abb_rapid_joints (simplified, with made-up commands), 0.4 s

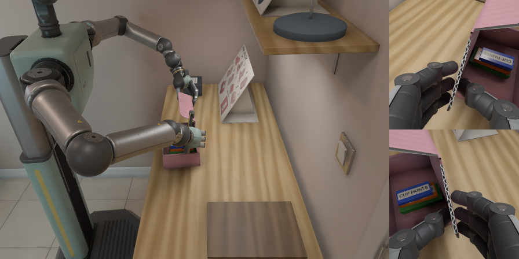R joints 85 62 -108 117 -23 5 157, 521 -103 167, 28 73 -63, 95 -32 5, 0, tips 0 -11 145, 23 6 146, 0 7 146, -23 9 147. L joints 65 73 -83 114 -32 13 148, 521 189 168, 30 -72 -62, -93 -35 -4, 0, tips 0 12 145, 23 -5 146, 0 -6 147, -23 -10 147. Torso joints 772. Base. Camera 471 -1100 903, 4 82 -57, 100 -7 -4
T_ROB_R: MoveAbsJ [85.0,62.3,-107.7,116.7,-22.6,4.8,156.6], v10, fine, tool0;
T_ROB_R: g_MoveTo 0.0;
T_ROB_R: Set_thumb [0.0,-10.6,144.6];
T_ROB_R: Set_index [23.0,5.6,146.0];
T_ROB_R: Set_middle [0.0,7.1,146.4];
T_ROB_R: Set_ring [-23.0,8.7,147.4];
T_ROB_L: MoveAbsJ [65.0,73.3,-82.9,113.8,-32.4,13.0,148.0], v10, fine, tool0;
T_ROB_L: g_MoveTo 0.2;
T_ROB_L: Set_thumb [0.0,11.8,145.0];
T_ROB_L: Set_index [23.0,-4.6,146.0];
T_ROB_L: Set_middle [0.0,-6.1,147.0];
T_ROB_L: Set_ring [-23.0,-9.6,147.3];
Set_torso [771.8];
Set_base [0.0,0.0,0.0];

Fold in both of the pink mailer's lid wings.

T_ROB_R: MoveAbsJ [80.2,64.6,-109.1,128.3,-13.0,-19.5,163.3], v150, fine, tool0;
T_ROB_R: g_MoveTo 0.4;
T_ROB_R: Set_thumb [0.0,5.4,137.6];
T_ROB_R: Set_index [23.0,1.1,143.5];
T_ROB_R: Set_middle [0.0,-2.5,142.5];
T_ROB_R: Set_ring [-23.0,-4.7,142.0];
T_ROB_L: MoveAbsJ [57.7,78.1,-83.7,126.7,-18.5,-8.0,156.6], v150, fine, tool0;
T_ROB_L: Set_thumb [0.0,-4.8,137.4];
T_ROB_L: Set_index [23.0,3.0,142.9];
T_ROB_L: Set_middle [0.0,3.2,143.0];
T_ROB_L: Set_ring [-23.0,0.1,142.6];
Set_base [-0.2,0.0,0.0];
